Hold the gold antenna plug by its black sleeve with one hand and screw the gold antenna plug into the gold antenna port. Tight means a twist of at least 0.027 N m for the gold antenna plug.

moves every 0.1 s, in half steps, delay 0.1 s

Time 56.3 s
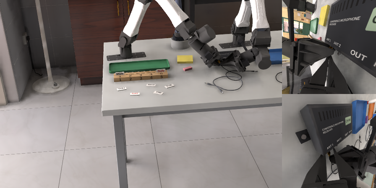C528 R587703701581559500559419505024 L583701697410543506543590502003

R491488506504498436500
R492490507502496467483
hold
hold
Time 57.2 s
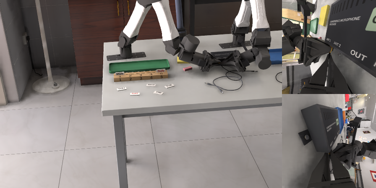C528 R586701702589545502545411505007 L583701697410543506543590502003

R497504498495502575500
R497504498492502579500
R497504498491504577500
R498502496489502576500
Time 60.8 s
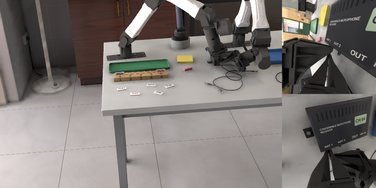C528 R585702702531595497595469509007 L583701697410543506543590502003

R504504498500502500521
hold
hold
R504504498497500500500
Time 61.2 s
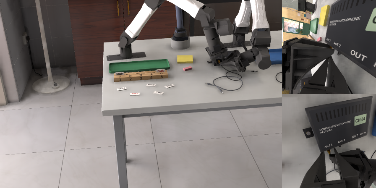C528 R585702702531595497595469508028 L583701697410543506543590502003

R505504496499500494500
R507504498502500467500
R510504500504500434500
R507502500507500409500
R503496500507500399496
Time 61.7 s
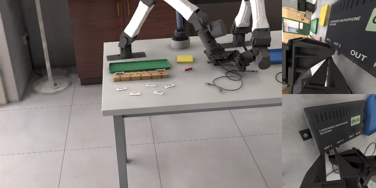C528 R587703702559581499581441507028 L583701697410543506543590502003

R497492500507498399500
R492488501506498408500
R489486505504498436500
R492490507502498467483
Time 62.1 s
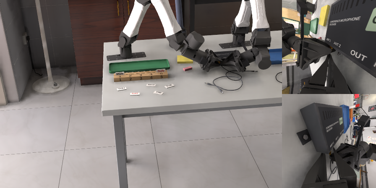C528 R587701702593536501536407504013 L583701697410543506543590502003

hold
hold
hold
R498500503500496503497
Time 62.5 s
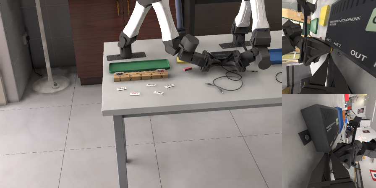C528 R586701702594535501535406504007 L583701697410543506543590502003

R499502502501498523500
R500504503497498548500
R497504498496500566500
R497504498493502574500
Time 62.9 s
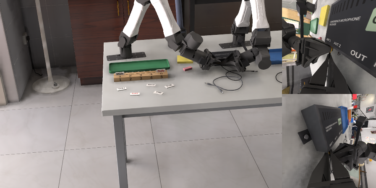C528 R586702702581559502559419506007 L583701697410543506543590502003

R497504498492502576500
R500504497491504577500
R500504497491502577500
R500502497490502572500
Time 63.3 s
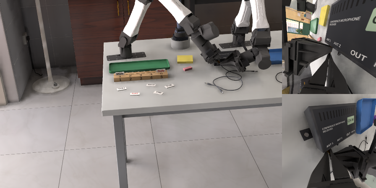C528 R585702702546589500589454508007 L583701697410543506543590502003

R502502497492502549500
R502504497494502525521
hold
hold
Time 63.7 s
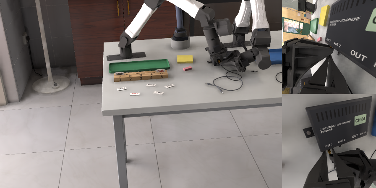C528 R584702702530595497595470509028 L583701697410543506543590502003

hold
R510502497498502493500
R511502495500502466500
R513504499504500434500
R512502501507500409500
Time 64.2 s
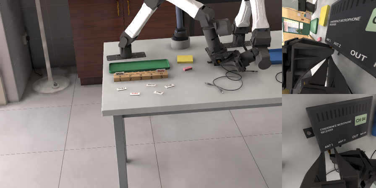C528 R585702702540592497591460508028 L583701697410543506543590502003

R504498501508500397496
R500494500507500399500
R494490501506498408500
R490488503504498436500
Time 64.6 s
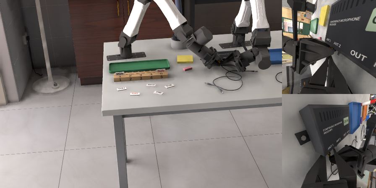C528 R587703702585553500553415505024 L583701697410543506543590502003

R491492506504496468483
hold
hold
hold
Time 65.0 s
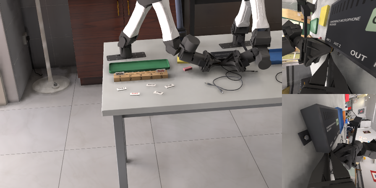C528 R587701702593536502535407504008 L583701697410543506543590502003

R498500503500500500497
R499502502499500522500
R497502498496500546500
R495504496495502568500
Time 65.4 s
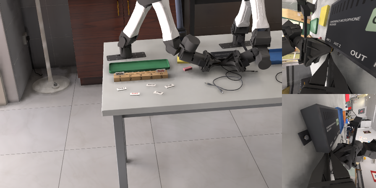C528 R587701702589545502545411505007 L583701697410543506543590502003

R497504498493502574500
R497504498492502576500
R497502498491504577500
R498502496491502577500
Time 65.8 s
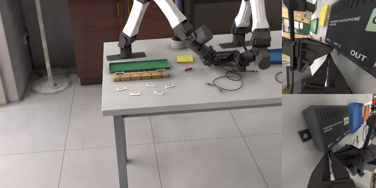C528 R586702702565576501575435507007 L583701697410543506543590502003

R498502496490502572500
R500500497492502549500
R501500496494502525500
hold
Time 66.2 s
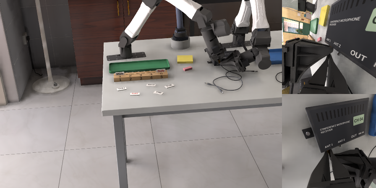C528 R585702702533594498594467508007 L583701697410543506543590502003

hold
hold
R505502496497502500521
hold
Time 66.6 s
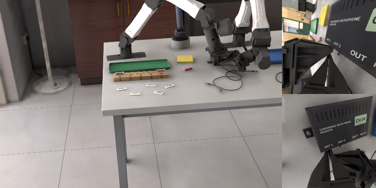C528 R585702702531595497595469508018 L583701697410543506543590502003

hold
hold
R511500495499500492500
R514500495502500464500
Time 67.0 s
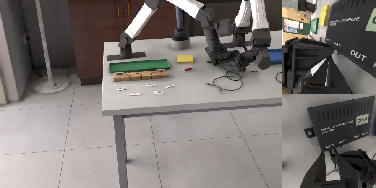C528 R584702702532595498595468508028 L583701697410543506543590502003

R516502499503500431500
R511500498506500408500
R506496499507500399496
R500492500507500399500
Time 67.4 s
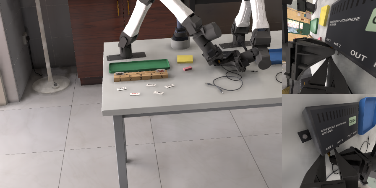C528 R588703702576565501565424505024 L583701697410543506543590502003

R494488501506500408500
R490486503504498436500
R491490506502498467483
R495496504501498488500
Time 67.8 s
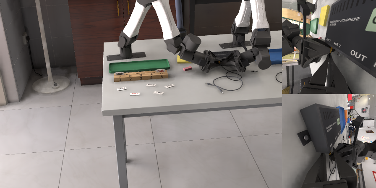C528 R587701702593536501536407504008 L583701697410543506543590502003

hold
hold
R499500504500498503497
R499502502499498522500
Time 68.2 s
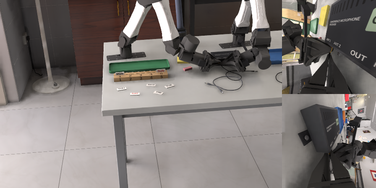C528 R587701702593536501536407504007 L583701697410543506543590502003

R497504498497500548500
R497504498495500568500
R497504498492502576500
R497504498491502577500
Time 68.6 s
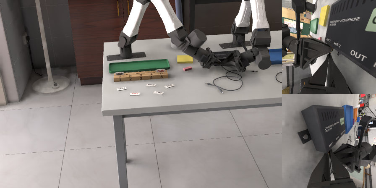C528 R586702702577563502563423506007 L583701697410543506543590502003

R497502498491504577500
R498502496489502576500
R498502496490502572500
R501500496492502549500
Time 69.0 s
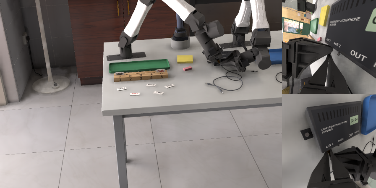C528 R585702702541591499591459508007 L583701697410543506543590502003

R501502496494502525521
hold
hold
R508500496
